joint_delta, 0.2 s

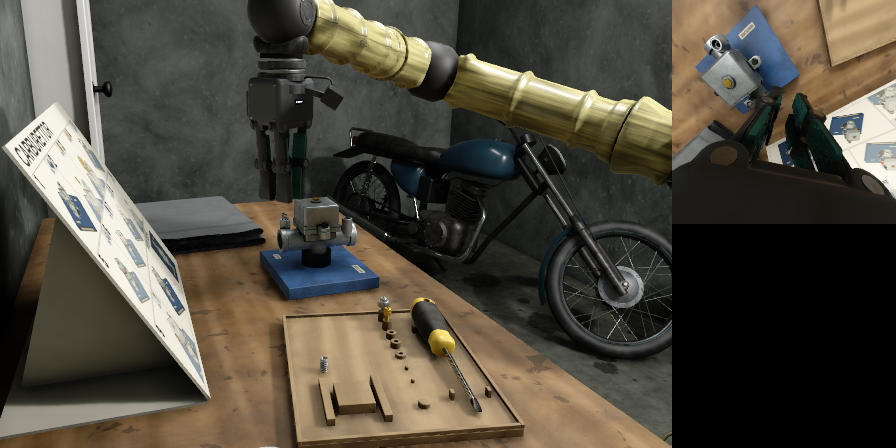R joints 108 41 89 97 104 99 -87, 757 -162 977, 1 1 -100, 59 81 1, 17. Torso joints 448. Camera 746 655 1164, -8 -96 -28, -100 8 1

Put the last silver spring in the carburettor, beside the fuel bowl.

R567460401514553427749501
